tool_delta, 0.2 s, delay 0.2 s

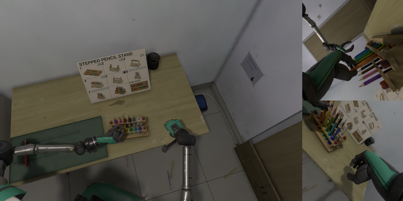R 115 1037 316, 10 99 7, -50 -1 87, 24, tips 15 27 124, 21 66 125, 4 66 126, -13 67 122, -28 69 110. L -166 1022 338, 47 7 88, -88 -3 47, 5, tips 16 -36 124, 24 -57 126, 7 -57 126, -10 -43 56, -22 -42 51. Base. Camera 1937, 1 90 44, 100 -1 0

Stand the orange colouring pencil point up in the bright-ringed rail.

R500500500500500500501t500500500i500500500r500499500l500500500 L523500501500500499495t501491498i499504499m500505498r500501500l501500501
